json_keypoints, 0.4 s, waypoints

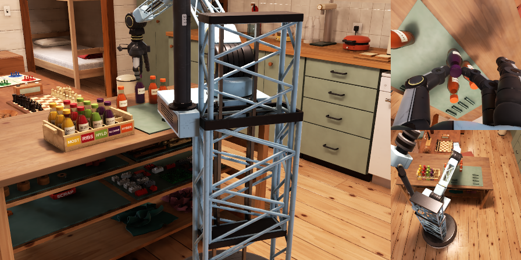R 911 168 983, 8 -2 -100, 93 -36 8, 22, tips 0 -24 175, 30 99 175, 0 21 177, -30 105 171. Base. Camera -1354 562 1464, 90 -28 -33, -30 -96 0
{"arm": {"points": [901.9, 170.7, 1103.1, 891.5, 175.3, 981.8, 930.7, 160.0, 985.2], "thumb": [0.0, -24.5, 175.1], "index": [30.3, 98.5, 175.1], "middle": [0.0, 21.1, 177.0], "ring": [-30.3, 105.4, 171.4]}, "base": [0.0, 0.0, 0.000]}

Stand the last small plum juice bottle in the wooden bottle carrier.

{"arm": {"points": [857.1, 210.7, 1183.2, 853.4, 212.6, 1062.5, 878.8, 202.7, 1064.7], "thumb": [0.0, -8.4, 169.1], "index": [30.3, 97.5, 175.7], "middle": [0.0, -3.9, 167.0], "ring": [-30.3, 97.6, 175.5]}, "base": [0.1, 0.0, 0.000]}
